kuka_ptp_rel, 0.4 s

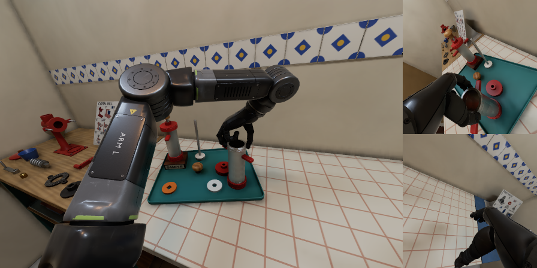R joints 117 43 -63 94 -103 104 -134, 528 -220 1140, -1 0 -100, 100 0 -1, 96, tips 15 -12 123, 21 106 124, 4 106 125, -13 107 122, -28 104 102. L joints 141 32 -128 83 106 -116 146, 501 317 1031, 0 0 -100, 38 -93 0, 57, tips 15 -10 124, 24 -81 125, 6 -82 125, -10 -40 64, -21 -40 58. Torso joints 190. Head 47 21. Camera 138 67 1302, 58 68 -46, 72 -69 -11

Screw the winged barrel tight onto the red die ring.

R: PTP_REL {A1 0.16, A2 -0.20, A3 -0.01, A4 -0.27, A5 -0.03, A6 0.08, A7 -0.08}
L: PTP_REL {A1 3.79, A2 5.93, A3 0.55, A4 13.33, A5 -10.83, A6 9.65, A7 -17.89}
L: GRIP(41.8)
L: SET_thumb({thumb_x 0.3, thumb_y -2.1, thumb_z -1.1})
L: SET_index({index_x -0.3, index_y 3.1, index_z -1.1})
L: SET_middle({middle_x 0.3, middle_y 3.1, middle_z -1.1})
L: SET_ring({ring_x 0.1, ring_y 0.1, ring_z -4.0})
L: SET_little({little_x -0.6, little_y -0.1, little_z -1.6})
SET_torso({t1 -0.9})
